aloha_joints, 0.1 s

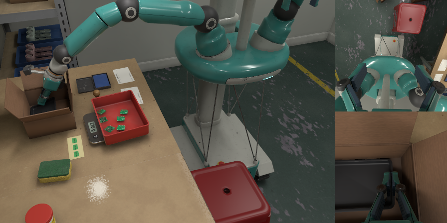R joints 86 49 56 -16 23 -166, 82 -900 41, -6 -54 -84, -100 0 7, 2. L joints -47 24 75 -14 96 48, 371 -23 427, 0 0 -100, 0 -100 0, 96. Torso joints 514. Camera 1125 -725 789, -72 25 -65, 32 95 1
[-0.825, 0.427, 1.306, -0.236, 1.668, 0.833, 1.00, 1.508, 0.849, 0.983, -0.272, 0.407, -2.894, 0.02, 0.514]

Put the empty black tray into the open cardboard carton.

[-0.825, 0.427, 1.305, -0.236, 1.669, 0.833, 1.00, 1.505, 0.853, 0.973, -0.292, 0.420, -2.885, 0.18, 0.514]
